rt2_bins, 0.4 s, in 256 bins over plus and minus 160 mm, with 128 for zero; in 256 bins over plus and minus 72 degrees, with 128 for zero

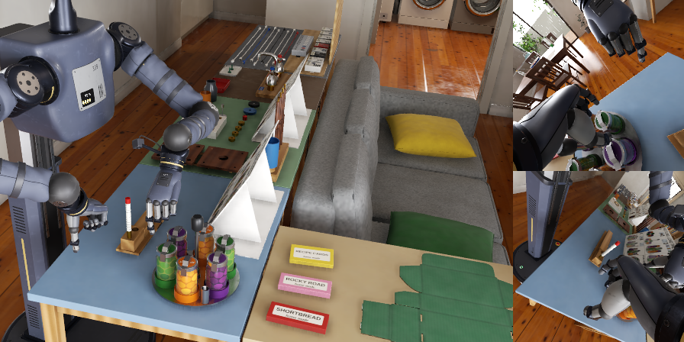R 281 -282 172, 0 0 -100, -15 99 0, 49, tips 15 2 124, 15 90 125, 7 44 75, -10 41 66, -21 39 59. L 409 -150 177, 0 -1 -100, -14 99 -1, 43, tips 15 -7 124, 16 -86 125, 6 -44 72, -10 -41 63, -22 -40 57. Base. Camera 1057 -1274 1034, -29 83 -48, 93 36 7

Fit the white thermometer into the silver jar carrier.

0 128 128 128 128 128 128 122 128 128 128 128 128 128 128 128 128 128 128 128 128 128 128 55 167 151 129 128 96 142 128 128 128 128 128 128 128 128 129 128 129 130 129 128 129 128 128 128
